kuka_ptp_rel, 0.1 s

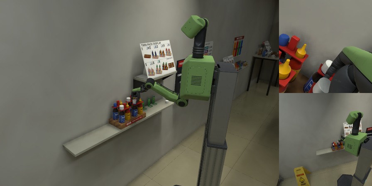R joints 4 22 120 -81 35, 505 -291 182, 18 -3 -98, 88 -45 17, 19, tips 15 22 124, 15 67 126, 6 45 65, -10 42 58. Torso joints 822. Base. Camera 81 1209 844, 23 -91 -36, -97 -25 2

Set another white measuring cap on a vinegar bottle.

GRIP(3.2)
